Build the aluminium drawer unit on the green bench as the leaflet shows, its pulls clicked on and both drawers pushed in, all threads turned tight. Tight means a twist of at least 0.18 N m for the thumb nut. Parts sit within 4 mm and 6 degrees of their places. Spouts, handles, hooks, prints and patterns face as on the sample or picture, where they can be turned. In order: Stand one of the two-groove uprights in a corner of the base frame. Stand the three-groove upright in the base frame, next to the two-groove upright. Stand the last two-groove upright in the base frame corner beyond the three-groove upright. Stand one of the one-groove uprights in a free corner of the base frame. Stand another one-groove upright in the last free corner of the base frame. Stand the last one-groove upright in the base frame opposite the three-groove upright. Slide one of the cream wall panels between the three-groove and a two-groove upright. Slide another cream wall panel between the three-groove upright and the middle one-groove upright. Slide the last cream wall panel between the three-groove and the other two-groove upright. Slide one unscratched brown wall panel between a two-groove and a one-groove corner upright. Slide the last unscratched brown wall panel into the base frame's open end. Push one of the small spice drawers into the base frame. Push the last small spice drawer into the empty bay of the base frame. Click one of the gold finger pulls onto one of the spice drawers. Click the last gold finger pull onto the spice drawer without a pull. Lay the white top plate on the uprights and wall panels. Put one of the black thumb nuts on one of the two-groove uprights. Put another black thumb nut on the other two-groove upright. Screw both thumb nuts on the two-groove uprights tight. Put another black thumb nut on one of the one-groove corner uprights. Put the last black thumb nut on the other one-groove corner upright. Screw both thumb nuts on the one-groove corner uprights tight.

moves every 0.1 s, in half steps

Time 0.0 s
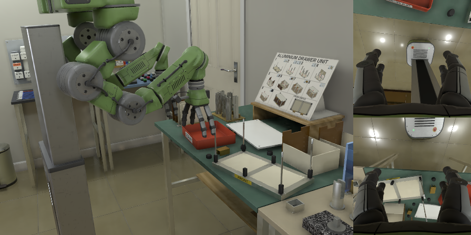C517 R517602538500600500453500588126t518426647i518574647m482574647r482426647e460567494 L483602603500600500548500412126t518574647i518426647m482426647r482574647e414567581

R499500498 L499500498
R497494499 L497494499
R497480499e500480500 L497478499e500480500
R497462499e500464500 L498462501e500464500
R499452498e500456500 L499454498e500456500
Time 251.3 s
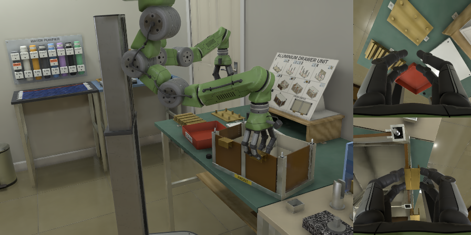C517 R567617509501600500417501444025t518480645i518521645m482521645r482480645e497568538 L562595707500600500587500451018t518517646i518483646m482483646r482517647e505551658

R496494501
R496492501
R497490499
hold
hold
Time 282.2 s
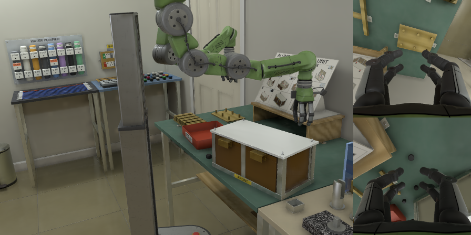C517 R631619585500600500503500400033t519475647i518524646m482524646r482475647e556551568 L572595720500600500441500581040t518528647i518472647m482472647r482528647e517559672

R502566496502448499500
R501576497502466499500
R498578497501484497500
R498572497501494497500
R496554498
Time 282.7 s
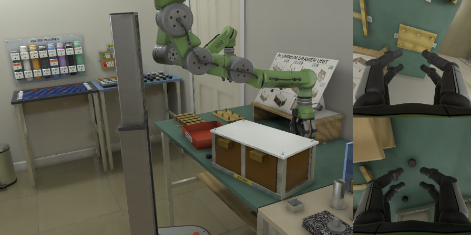C517 R631638585500600500531500405033t519475646i518524646m482524647r482475647e558555568 L572595720500600500441500581040t518528647i518472647m482472647r482528647e517559672

R499532498
R499514498
hold
hold
R496498498
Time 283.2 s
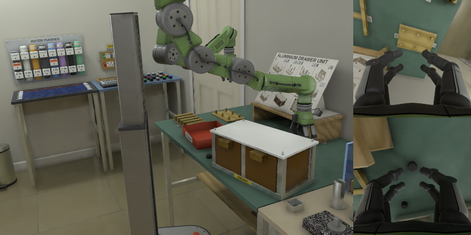C517 R632642585500600500531500405033t519475646i518524646m482524647r482475647e559556568 L572595720500600500441500581040t518528647i518472647m482472647r482528647e517559672

hold
hold
R499504498
R499510498
R498518497
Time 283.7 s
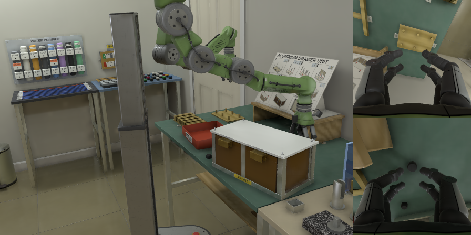C517 R632644585500600500531500405033t519475646i518524646m482524647r482475647e560556568 L572595720500600500441500581040t518528647i518472647m482472647r482528647e517559672

R498522497500500500500 L499498496
R496526498 L505502487
R497522499500500500500e508500502 L514508474e502496489
R496518498 L527516450500502500500e501498480
R498512497t500502500i500498500m500497500r500503500 L540524427e504502473
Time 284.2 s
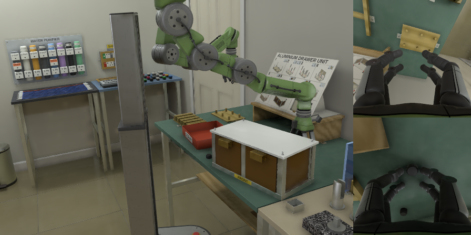C517 R631650585500600500531500405033t519475646i518524646m482524647r482475647e562557569 L575597715500600500442500581040t518528647i518472647m482472647r482528647e517558670

R499504496500492500500t500505500i500496500m500495500r500505500 L550532406500502500500e506512469
R498502494500484500500i500496500e510490500 L553538389500502500500t500497500i500503500m500503500r500497500
R498502494500482500500t500505500i500496500m500495500r500505500 L550540382499504498500t500496499i500506499m500506499r500494499
R498502494500480500500t500505500i500496500m500495500r500505500 L543540377t500488497i500518495m500518495r500482495
R497502495500480500500i500496500e499506498 L533540377499502498500t500497499i500504499m500505499r500496499
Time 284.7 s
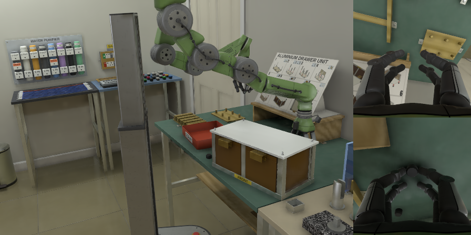C517 R632650584500600500542500409023t519481647i518520646m482518646r482481646e563555569 L588607688500600500444500583027t518522645i518480645m482480645r482521645e518564662

R497500495500482500500t500506498i500490497m500491497r500508497 L526540374499502498500t500503501i500496501m500496501r500504501
R495490496500488500500t500518491i500472487m500475487r500525488 L516540371499504498500i500491503
R495476496t500527485i500461477m500465478r500535479e491506497 L509540371e498516482
R496450498t500524488i500466482m500478487r500523487 L498542371497504499500r500502501e490520471
R496428498t500522490i500467484m500482491r500519490 L489542372
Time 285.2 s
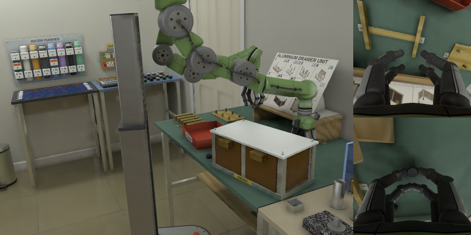C517 R632646584500600500550500413018t519484645i518518646m482504641r482494641e560558568 L592618655500600500446499584034t518525646i518475647m482476646r482524646e517571653

R494412494500504500500t500521491i500469485m500483492r500517491 L480540374499504498500
R487406485500508500500t500520491i500470486m500484492r500516492 L474542375
R478406464500518500500t500519492i500471487m500486493r500515493 L465542377499504498500
R468414442499526503500t500518493i500473489m500487494r500513494 L458542381
R456422421499538503500t500516493i500475489m500489494r500512494 L452544385497502499500
